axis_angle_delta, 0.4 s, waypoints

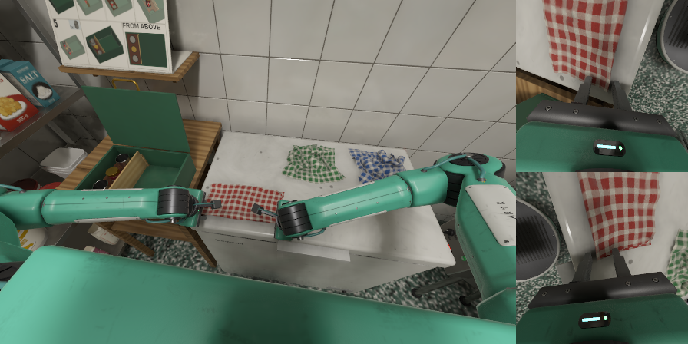R 415 -16 25, 37 14 -92, 93 1 37, 38. L 413 250 27, 37 -5 -93, -93 0 -37, 38. Base. Head 9 52. Camera 129 13 653, 61 9 -79, 15 -99 0

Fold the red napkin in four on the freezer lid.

right position: -1.0 -0.3 3.3; rotation: 0.27 0.33 -0.91 0.8
left position: -0.7 -0.1 3.2; rotation: 0.22 0.31 0.93 0.8
base: 0.0 0.0 0.0
